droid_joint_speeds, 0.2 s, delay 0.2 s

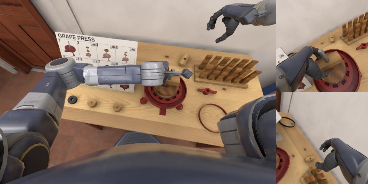R joints 92 102 -81 110 97 -47 10, 470 -342 354, 17 4 -98, 96 20 18, 46, tips 15 16 124, 24 77 125, 6 77 125, -10 40 66, -21 40 59. L joints -1 64 -86 100 28 -81 88, 383 -161 184, -5 -24 -97, -96 27 -2, 50, tips 16 -14 124, 23 -79 126, 6 -78 125, -10 -42 59, -22 -40 53. Torso joints 643. Base. Head -5 65. Camera 94 -8 681, 42 -4 -91, -9 -100 0

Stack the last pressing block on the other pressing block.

[0.00, 0.00, 0.00, 0.00, 0.00, 0.00, 0.00, 0.52, 0.000, 0.000, 0.000, 0.000, 0.000, 0.000, 0.000, 0.000, 0.000, 0.000, 0.000, 0.000, 0.000, 0.000, 0.000, -0.04, 0.12, 0.17, 0.07, 0.15, -0.17, -0.06, 0.46, 0.000, 0.000, 0.000, 0.000, 0.000, 0.000, 0.000, 0.000, 0.000, 0.000, 0.001, 0.006, -0.004, 0.002, 0.006, 0.001, 0.000, 0.000, 0.00, 0.00, 0.00]
